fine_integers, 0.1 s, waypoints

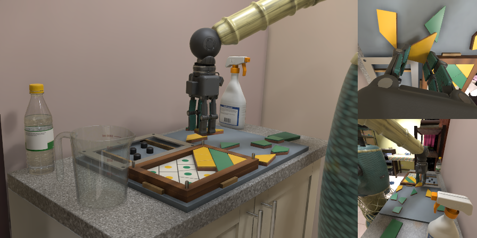R 613 42 86, 0 0 -100, -100 4 0, 43. Camera -199 655 339, 81 -54 -23, -54 -84 3
61258,4206,8618,-21808,22608,87,4286

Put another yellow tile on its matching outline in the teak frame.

57200,6970,9266,-16057,27064,141,3315
